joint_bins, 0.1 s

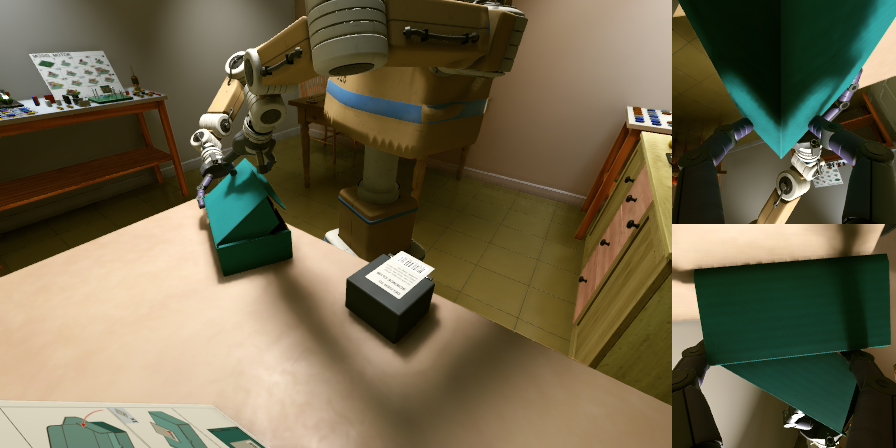R joints 66 36 -113 69 6 49 -24, 419 -101 76, -2 95 -30, -99 3 14, 121, tips 0 -73 144, 0 64 148. L joints 96 10 -110 100 -33 -3 -4, 373 -65 149, 8 -60 -79, 99 -2 12, 53, tips 0 32 145, 0 -38 147. Torso joints 546. Base. Camera 543 675 465, -42 -73 -54, -87 49 2

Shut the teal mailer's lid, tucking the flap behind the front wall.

128 128 128 128 128 128 128 240 128 129 128 128 128 128 128 128 128 128 128 128 128 121 128 129 128 128 128 128 128 128 128 128
